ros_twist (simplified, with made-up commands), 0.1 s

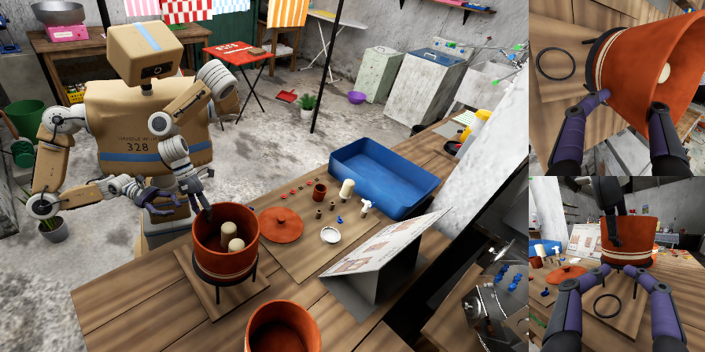R 351 27 195, 70 71 4, 71 -70 -2, 18, tips 0 -17 146, 0 17 147. L 457 119 227, 53 27 -80, 71 37 59, 9, tips 0 9 144, 0 -17 148. Base. Camera 1032 48 907, -70 30 -65, 32 94 9

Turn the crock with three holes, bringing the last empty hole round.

right_twist: {linear: {x: 0.002, y: -0.008, z: -0.001}, angular: {x: 0.00, y: 0.00, z: 0.00}}
right_gripper: {position: 0.018}
right_thumb: {thumb_x: 0.000, thumb_y: 0.000, thumb_z: 0.000}
right_index: {index_x: 0.000, index_y: 0.000, index_z: 0.000}
left_twist: {linear: {x: -0.043, y: 0.053, z: 0.002}, angular: {x: 0.06, y: 0.00, z: -0.80}}
left_gripper: {position: 0.000}
left_thumb: {thumb_x: 0.000, thumb_y: 0.000, thumb_z: 0.000}
left_index: {index_x: 0.000, index_y: 0.000, index_z: 0.000}
cmd_vel: {linear: {x: 0.000, y: 0.000}, angular: {z: 0.00}}
